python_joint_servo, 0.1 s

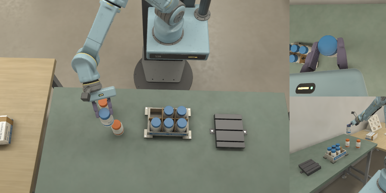R joints 46 27 11 99 60 45 62, 614 -263 254, 80 23 -55, 28 -96 0, 38. Torso joints 510. Camera 941 -65 1194, -39 -3 -92, -4 100 -2
arm.servo_j([0.797, 0.475, 0.199, 1.720, 1.046, 0.794, 1.078])
arm.gripper.move(0.038)
torso.move(0.510)

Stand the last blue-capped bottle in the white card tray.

arm.servo_j([0.827, 0.427, 0.284, 1.816, 1.018, 0.846, 0.991])
arm.gripper.move(0.029)
